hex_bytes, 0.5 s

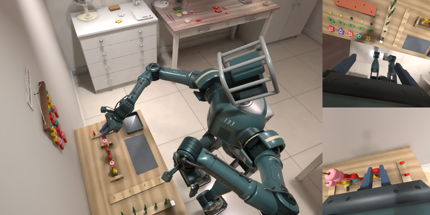R -302 997 677, -66 70 -28, -38 1 92, 19. L 86 797 341, 0 100 0, -41 0 91, 110. Base. Camera 1165, 0 76 65, 100 0 0

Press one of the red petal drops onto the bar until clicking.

80F8017EE800800800BAD800800800800800800000800800800
